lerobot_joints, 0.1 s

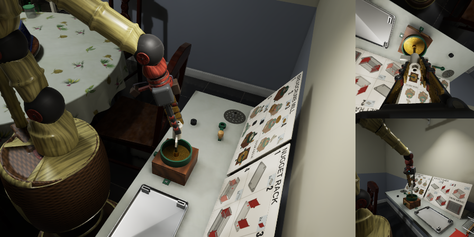R joints 58 -16 20 115 8 44 -23, 298 -372 1076, 23 -19 -95, 64 77 0, 30. Torso joints 145. Base. Camera -180 -825 1682, 55 51 -66, 71 -70 5
{"j1.pos": 57.5, "j2.pos": -15.9, "j3.pos": 20.3, "j4.pos": 115.3, "j5.pos": 7.5, "j6.pos": 43.8, "j7.pos": -22.8, "grip.pos": 22, "t1.pos": 144.5, "forward.pos": 0.0, "left.pos": 0.0, "turn_left.pos": 0.0}

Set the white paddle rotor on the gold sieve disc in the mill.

{"j1.pos": 57.7, "j2.pos": -15.8, "j3.pos": 20.7, "j4.pos": 115.6, "j5.pos": 7.8, "j6.pos": 43.0, "j7.pos": -23.2, "grip.pos": 15, "t1.pos": 144.5, "forward.pos": 0.1, "left.pos": 0.0, "turn_left.pos": 0.0}
